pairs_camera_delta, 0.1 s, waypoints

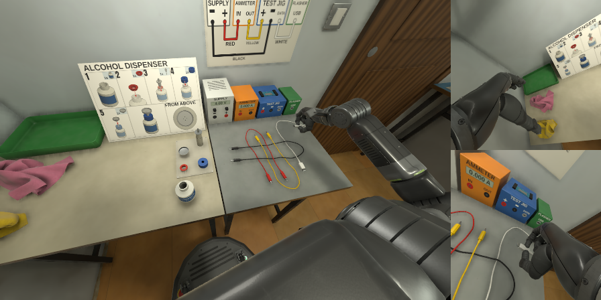R 318 -98 656, -13 51 85, -5 -86 51, 0, tips 18 36 105, 19 56 108, 6 45 63, -10 43 56, -22 42 51. L -526 -117 115, -3 61 79, 40 73 -55, 96, tips 15 12 123, 21 -106 124, 4 -106 125, -13 -107 122, -28 -104 102. Base. Head -24 48. Camera 514, 3 -62 -79

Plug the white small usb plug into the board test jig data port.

R: position x=-8 y=-11 z=+18 rotation rx=+0.8 ry=+14.1 rz=+17.6 thumb thumb_x=+2 thumb_y=+18 thumb_z=-10 index index_x=+4 index_y=-21 index_z=-16 middle middle_x=+0 middle_y=+0 middle_z=+0 ring ring_x=+0 ring_y=-1 ring_z=+0 little little_x=+0 little_y=+0 little_z=+0 | L: position x=+0 y=+0 z=+0 rotation rx=-0.2 ry=+0.0 rz=+0.0 | base forward=+0 left=+0 turn_left=+0.0 | head pan=+0.4 tilt=-0.2
